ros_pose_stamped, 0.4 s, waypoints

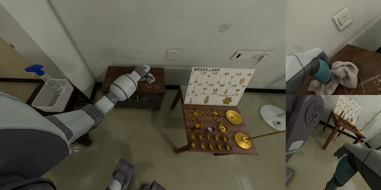R 107 -303 342, 1 0 -100, 100 0 1, 119, tips 21 -14 152, 30 130 154, 6 130 155. L 864 358 429, 19 6 -98, -95 -26 -19, 0, tips 21 -47 154, 30 -64 155, 6 -61 152. Base. Head 30 58. Camera 237 34 1214, 46 26 -85, 50 -87 0
right_pose: {position: {x: 0.1070, y: -0.3025, z: 0.3415}, orientation: {x: 0.707, y: 0.708, z: 0.002, w: 0.002}}
right_gripper: {position: 0.1190}
right_thumb: {thumb_x: 0.0213, thumb_y: -0.0136, thumb_z: 0.1519}
right_index: {index_x: 0.0299, index_y: 0.1296, index_z: 0.1536}
right_middle: {middle_x: 0.0058, middle_y: 0.1303, middle_z: 0.1545}
left_pose: {position: {x: 0.8641, y: 0.3580, z: 0.4294}, orientation: {x: -0.791, y: 0.604, z: -0.055, w: 0.081}}
left_gripper: {position: 0.0000}
left_thumb: {thumb_x: 0.0205, thumb_y: -0.0467, thumb_z: 0.1536}
left_index: {index_x: 0.0302, index_y: -0.0638, index_z: 0.1553}
left_middle: {middle_x: 0.0060, middle_y: -0.0606, middle_z: 0.1524}
base: {forward: 0.0000, left: 0.0000, turn_left: 0.000}
head: {pan: 0.524, tilt: 1.014}

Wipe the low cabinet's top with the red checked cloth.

right_pose: {position: {x: 0.1070, y: -0.3030, z: 0.3414}, orientation: {x: 0.709, y: 0.705, z: 0.003, w: 0.003}}
right_thumb: {thumb_x: 0.0212, thumb_y: -0.0135, thumb_z: 0.1519}
right_index: {index_x: 0.0300, index_y: 0.1295, index_z: 0.1536}
right_middle: {middle_x: 0.0057, middle_y: 0.1302, middle_z: 0.1545}
left_pose: {position: {x: 0.9105, y: 0.2578, z: 0.4294}, orientation: {x: -0.757, y: 0.646, z: -0.060, w: 0.076}}
left_thumb: {thumb_x: 0.0264, thumb_y: -0.0848, thumb_z: 0.1360}
left_index: {index_x: 0.0279, index_y: -0.0368, index_z: 0.1424}
left_middle: {middle_x: 0.0067, middle_y: -0.0528, middle_z: 0.1482}
base: {forward: 0.0002, left: 0.0000, turn_left: 0.000}
head: {pan: 0.506, tilt: 1.016}
